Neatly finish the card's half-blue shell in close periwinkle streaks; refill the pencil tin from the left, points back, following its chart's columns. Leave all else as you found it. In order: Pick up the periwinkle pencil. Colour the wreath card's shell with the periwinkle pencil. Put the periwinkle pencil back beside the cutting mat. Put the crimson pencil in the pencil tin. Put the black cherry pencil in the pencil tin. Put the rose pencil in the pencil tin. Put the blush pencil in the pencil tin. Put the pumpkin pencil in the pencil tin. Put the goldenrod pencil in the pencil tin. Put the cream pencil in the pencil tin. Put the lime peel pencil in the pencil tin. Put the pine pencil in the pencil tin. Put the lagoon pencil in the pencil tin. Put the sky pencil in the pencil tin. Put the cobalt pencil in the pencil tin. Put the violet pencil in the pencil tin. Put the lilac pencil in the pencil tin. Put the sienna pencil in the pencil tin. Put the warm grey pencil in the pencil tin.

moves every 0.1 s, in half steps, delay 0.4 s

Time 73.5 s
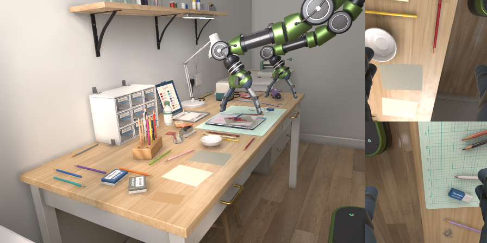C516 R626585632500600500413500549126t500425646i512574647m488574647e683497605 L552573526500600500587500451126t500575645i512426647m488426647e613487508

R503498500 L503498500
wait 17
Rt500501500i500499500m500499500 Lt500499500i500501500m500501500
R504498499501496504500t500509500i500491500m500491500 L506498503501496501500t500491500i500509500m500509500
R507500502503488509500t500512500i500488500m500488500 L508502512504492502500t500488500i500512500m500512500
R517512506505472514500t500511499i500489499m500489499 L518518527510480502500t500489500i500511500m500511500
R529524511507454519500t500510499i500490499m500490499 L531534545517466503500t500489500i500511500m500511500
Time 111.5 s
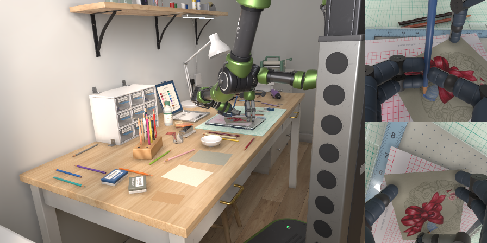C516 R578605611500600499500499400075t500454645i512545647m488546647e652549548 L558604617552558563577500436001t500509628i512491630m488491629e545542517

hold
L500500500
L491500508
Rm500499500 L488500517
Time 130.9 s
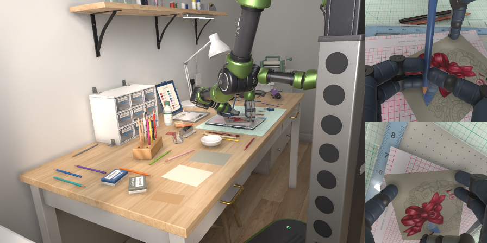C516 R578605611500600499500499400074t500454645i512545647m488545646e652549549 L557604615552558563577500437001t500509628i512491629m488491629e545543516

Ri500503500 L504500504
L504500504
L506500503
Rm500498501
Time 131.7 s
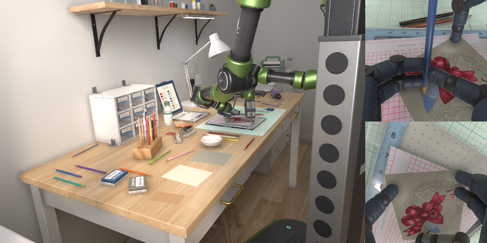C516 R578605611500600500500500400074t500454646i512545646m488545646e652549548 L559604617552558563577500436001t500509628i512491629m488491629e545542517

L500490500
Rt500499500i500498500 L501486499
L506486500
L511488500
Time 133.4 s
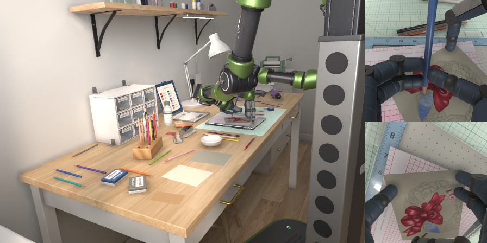C516 R579605611500600499500499400074t500453645i512545646m488544647e652549548 L561601618552558563577500437001t500509628i512491629m488491629e546543516

R531492487498516513500t500510496i500490495m500490496 L499486496493498504500
R536492491498524518500t500510499i500490499m500490499 L497490497478496512500
R535486499501532524500t500512499i500488499m500489499 L500498500463494522500
R527468513508540528500t500507497i500495498m500495498 L504506504444494534500
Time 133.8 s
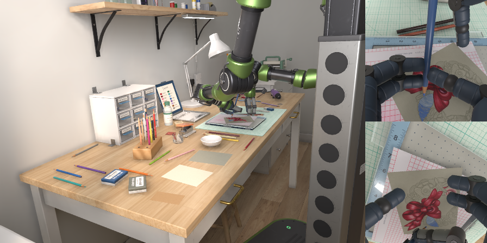C516 R580601610499600499499499400046t500468631i512531632m488531632e654548548 L561600618552558563577500436001t500509628i512491629m488491629e546543516

R522448526515546530500t500503500i500497500m500498500 L510508507431492546500
R518430530522546526500t500502499i500498500m500498500 L513506505425492555500
R516422532526542522500t500508496i500494498m500494498 L513500499426492559500
R518424524528536518500t500501500i500499500m500499500 L509498489435494554500
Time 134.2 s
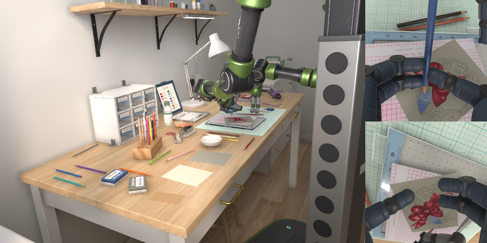C516 R585599610486599500483498402022t500480629i512520630m488519630e660547542 L561600617544573552579497439001t500509628i512491629m488491629e547542518

R519432517527530513500t500505498i500496498m500496498 L506498483448494547500
R520448509521522510500t500497503i500501502m500501502 L502504482464496532500
R518464502517516506500 L499510484478498521500
R513484499511510503500
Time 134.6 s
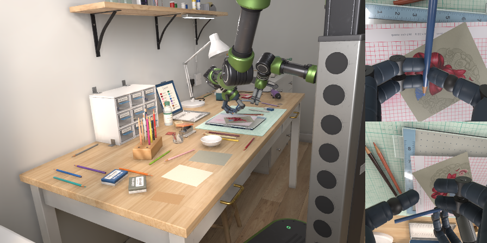C516 R587587616475595518459506409014t500485626i512516629m488516629e664546539 L562602617515597517583497444001t500509628i512491629m488491629e551535533

R509498497507506502500 L499506493496500504500
hold
L500500497
hold
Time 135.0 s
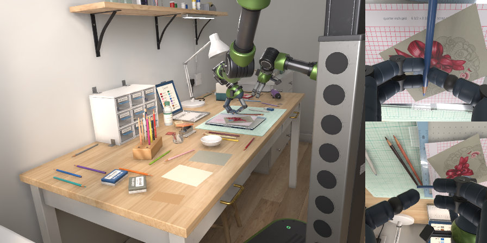C516 R591580617473591531448513415017t500483629i512517631m488516631e668544538 L562603614500600501584500445001t500509628i512491629m488491629e553531539

R500500497
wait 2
L500508497
L500516497
L499522499
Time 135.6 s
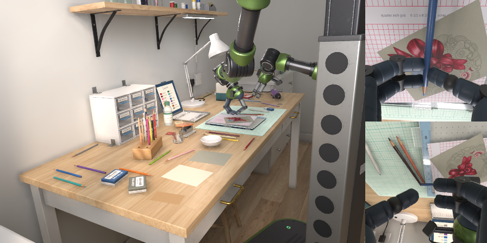C516 R591580617473591532447514416017t500483629i512517631m488517631e668544538 L562603614500600500584500445001t500509628i512491629m488491629e554531539

L499522499
L499520499
L500514497
L500510497
Lt500490494i500508496m500508496
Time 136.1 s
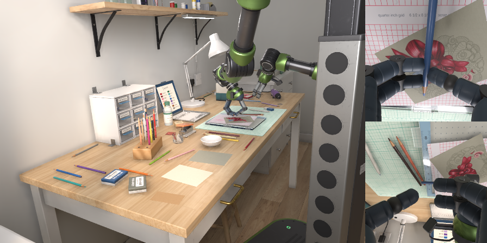C516 R591580617473591532447514416017t500483629i512517631m488517631e668544538 L562606614500600500584500445001t500509628i512491629m488491629e553530540

Lt500497498i500503499m500503499
Lt500501500i500499500m500499500
Lt500502500i500498500m500498500
Lt500503499i500497499m500497499
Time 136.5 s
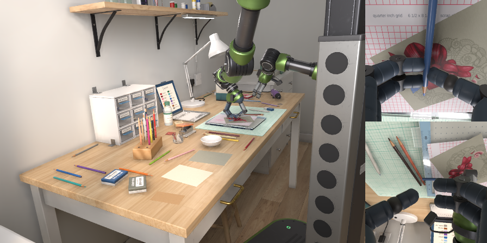C516 R591580617473591532447514416017t500483629i512517631m488517631e668544538 L562609614500600500584500445001t500509628i512491629m488491629e553530541

Lt500504499i500496499m500496499
Lt500506500i500495500m500495500
Lt500504501m500496501
Li500498501
